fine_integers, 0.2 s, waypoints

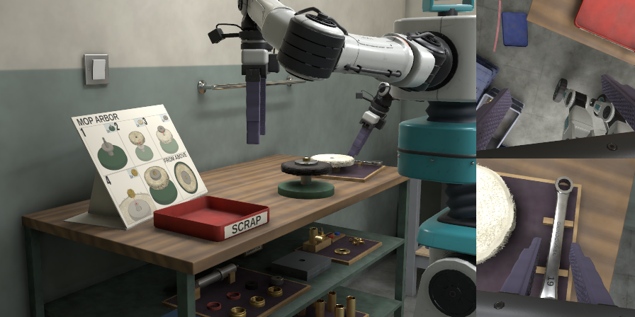R 585 -620 880, 46 7 -89, 15 -99 0, 40. L 320 371 1075, 0 0 -100, 50 -87 0, 128. Base. Camera -359 1329 1227, 60 -79 -17, -80 -60 -1
58453,-62039,87953,-30047,-2322,-7357,4042,31999,37068,107470,-30305,-8150,-34,12800,0,0,0

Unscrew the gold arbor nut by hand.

58189,-60681,92892,-30066,-1492,-7028,3642,31967,37086,107480,-30310,-8150,-41,12800,-7,1,0
